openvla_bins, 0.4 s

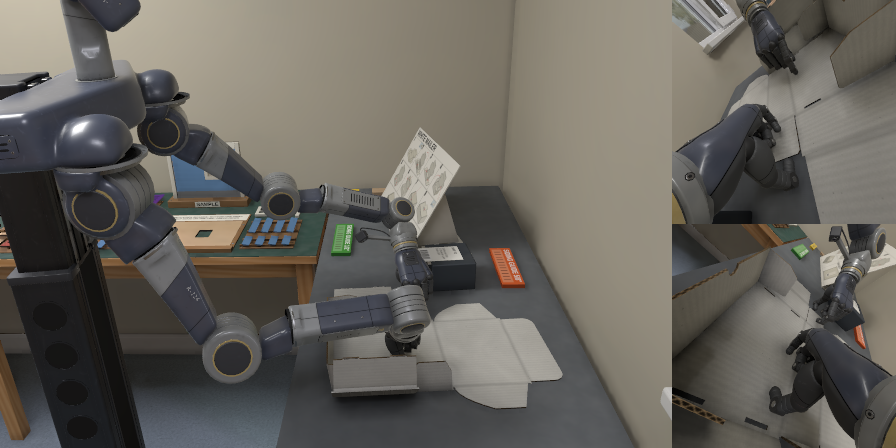R 121 284 1183, 7 90 43, 0 -43 90, 39, tips 17 11 115, 14 86 118, 6 43 74, -10 40 66, -21 39 60. L 175 202 1383, 9 97 24, -17 -23 96, 30, tips 16 -16 107, 16 -78 108, 6 -43 74, -10 -40 66, -22 -39 60. Base. Camera 749, -5 -92 -40

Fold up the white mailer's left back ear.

128 128 128 128 128 128 101 127 128 127 129 127 128 128 128 128 128 128 128 128 128 128 128 130 120 128 128 128 79 127 128 129 128 128 128 128 128 128 128 128 128 128 128 128 128 128 128
